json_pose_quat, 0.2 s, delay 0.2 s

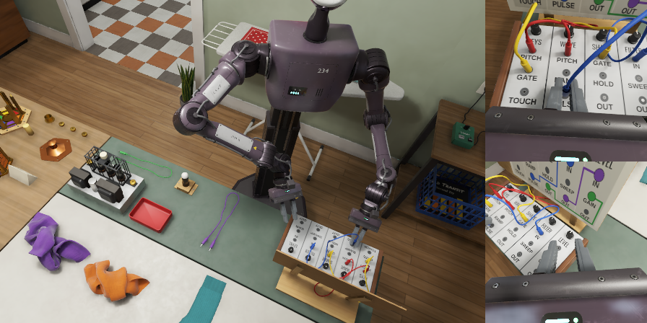R 465 -27 193, 69 25 -68, 35 -94 0, 27. L 513 236 99, 65 -30 -70, -42 -91 -1, 10. Base. Camera 1021 -272 1277, -59 5 -80, 0 100 7
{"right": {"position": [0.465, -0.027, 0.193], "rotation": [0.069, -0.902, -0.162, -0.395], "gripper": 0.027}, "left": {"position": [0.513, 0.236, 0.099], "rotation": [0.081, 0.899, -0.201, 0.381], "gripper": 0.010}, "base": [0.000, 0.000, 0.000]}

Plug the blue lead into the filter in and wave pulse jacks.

{"right": {"rotation": [0.070, -0.902, -0.162, -0.394]}, "left": {"position": [0.512, 0.236, 0.087], "rotation": [0.081, 0.899, -0.201, 0.380], "gripper": 0.000}}
